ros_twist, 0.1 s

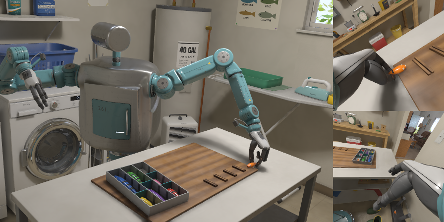R 438 -171 241, -24 41 -88, 87 50 0, 96, tips 15 -12 123, 21 106 124, 4 106 125. L 214 697 22, 22 -14 -97, -52 -85 0, 1, tips 15 -34 124, 16 -57 125, 6 -44 72. Base. Camera 1654 615 674, -93 -21 -31, -24 97 7

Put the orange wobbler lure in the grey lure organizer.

right_twist: {linear: {x: 0.000, y: 0.000, z: 0.000}, angular: {x: 0.00, y: 0.00, z: 0.00}}
right_gripper: {position: 0.096}
right_thumb: {thumb_x: 0.000, thumb_y: 0.000, thumb_z: 0.000}
right_index: {index_x: 0.000, index_y: 0.000, index_z: 0.000}
right_middle: {middle_x: 0.000, middle_y: 0.000, middle_z: 0.000}
left_twist: {linear: {x: 0.002, y: 0.003, z: 0.010}, angular: {x: 0.00, y: 0.00, z: 0.00}}
left_gripper: {position: 0.000}
left_thumb: {thumb_x: 0.000, thumb_y: 0.000, thumb_z: 0.000}
left_index: {index_x: 0.000, index_y: 0.000, index_z: 0.000}
left_middle: {middle_x: 0.000, middle_y: -0.001, middle_z: -0.012}
cmd_vel: {linear: {x: 0.000, y: 0.000}, angular: {z: 0.00}}
